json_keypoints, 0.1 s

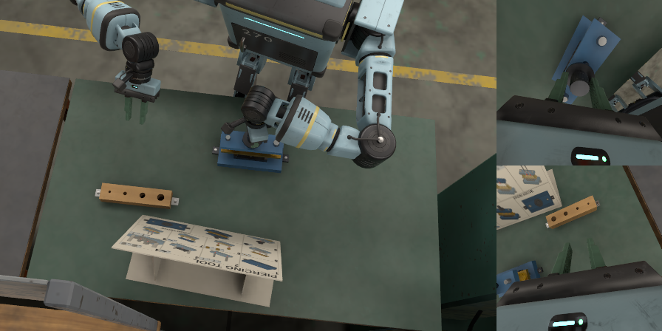R 463 -280 1069, 57 6 -82, 9 -100 -1, 30. L 373 38 1012, 0 0 -100, -84 -54 0, 40. Base. Camera 946 157 2349, -34 -7 -94, -35 94 5
{"right": {"points": [394.5, -287.2, 1166.9, 461.1, -255.6, 1069.0, 465.4, -305.1, 1068.6]}, "left": {"points": [373.0, 38.2, 1131.7, 347.2, 21.7, 1011.8, 398.1, 54.1, 1011.5]}, "base": [0.0, 0.0, 0.000]}

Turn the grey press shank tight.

{"left": {"points": [373.1, 37.2, 1131.6, 357.2, 12.0, 1011.6, 388.2, 63.7, 1011.7]}, "base": [0.0, -0.2, 0.000]}
